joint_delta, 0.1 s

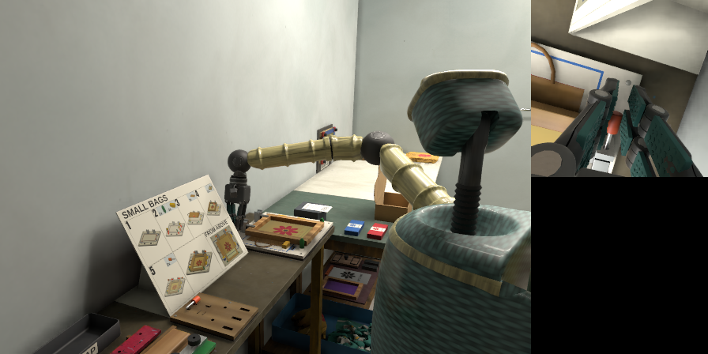R joints 116 32 62 79 -54 -77 -71, 861 -148 49, -7 20 -98, 95 31 -1, 14. Torso joints 461. Camera -181 784 595, 67 -70 -25, -72 -69 -1

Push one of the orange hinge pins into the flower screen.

R501501498501498500502486
